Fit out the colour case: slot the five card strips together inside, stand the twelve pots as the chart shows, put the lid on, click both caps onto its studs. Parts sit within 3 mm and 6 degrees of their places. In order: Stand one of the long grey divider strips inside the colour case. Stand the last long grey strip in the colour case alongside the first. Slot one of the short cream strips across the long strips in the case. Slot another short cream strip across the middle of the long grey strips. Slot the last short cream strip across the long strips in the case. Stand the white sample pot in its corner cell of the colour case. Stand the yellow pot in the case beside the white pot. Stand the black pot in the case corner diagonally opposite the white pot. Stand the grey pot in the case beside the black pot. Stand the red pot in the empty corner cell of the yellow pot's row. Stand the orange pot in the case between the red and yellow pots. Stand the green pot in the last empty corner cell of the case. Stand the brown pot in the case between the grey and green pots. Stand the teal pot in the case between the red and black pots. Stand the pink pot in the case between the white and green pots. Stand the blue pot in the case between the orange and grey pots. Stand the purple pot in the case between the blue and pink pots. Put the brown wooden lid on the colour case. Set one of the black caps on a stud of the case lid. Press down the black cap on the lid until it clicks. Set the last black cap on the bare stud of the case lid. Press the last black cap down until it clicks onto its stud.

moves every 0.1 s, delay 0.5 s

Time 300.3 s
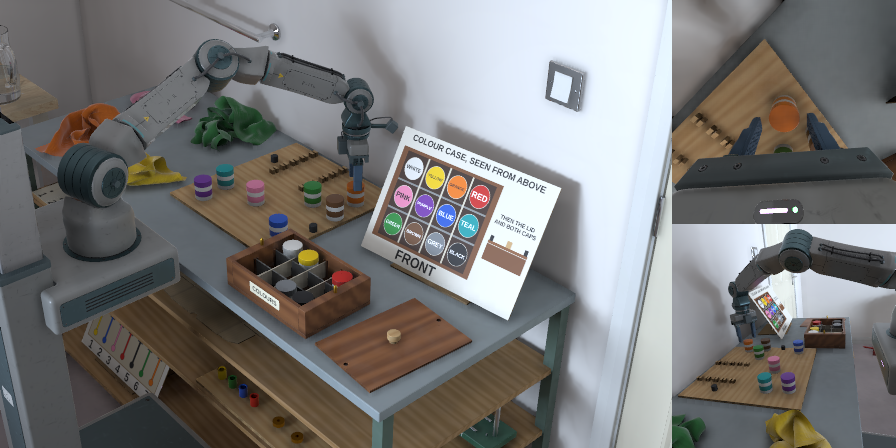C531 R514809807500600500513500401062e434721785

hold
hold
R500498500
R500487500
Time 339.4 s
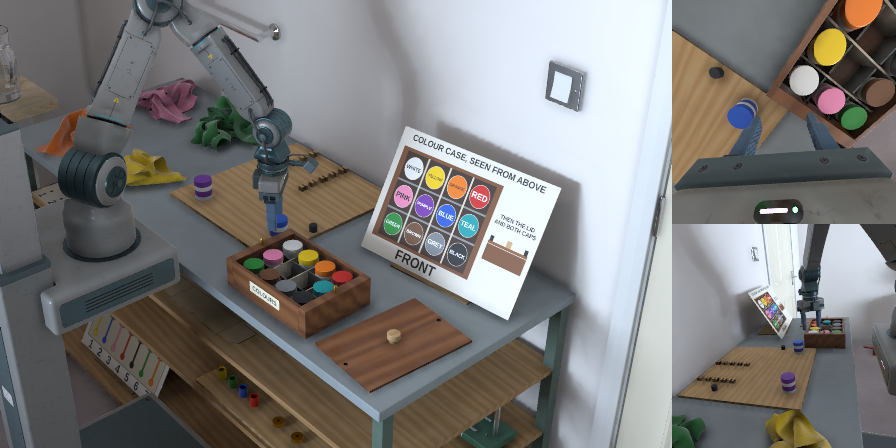C531 R468799750500600500488500401062e409677764

hold
hold
R501509499
R502517499
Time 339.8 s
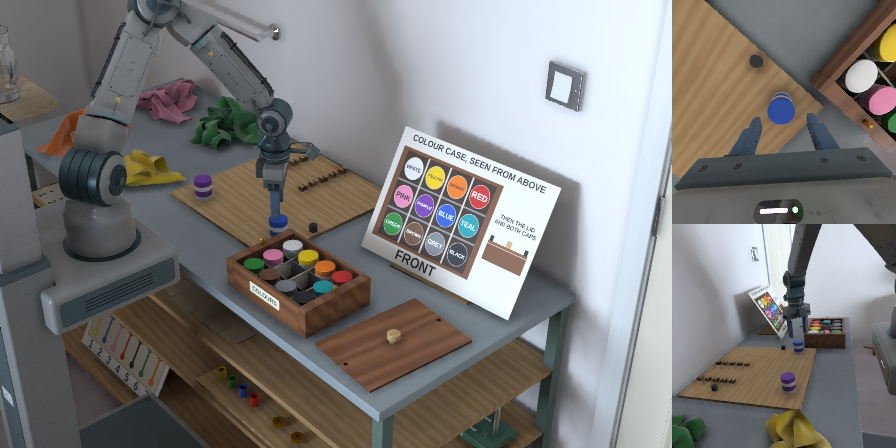C531 R468803767500600499495499400062e407682773

R502519499
R501515500
R500508499
hold
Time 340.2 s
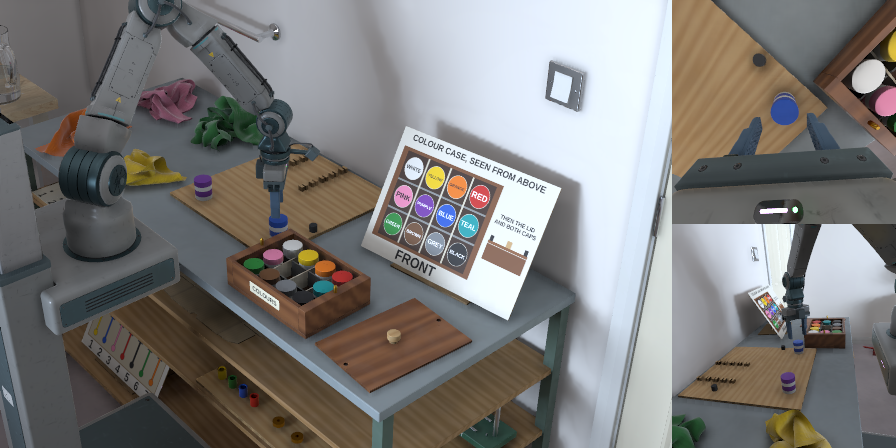C531 R468803767500600500495500400062e407681772

hold
R500500500500500500476
R500500500
hold
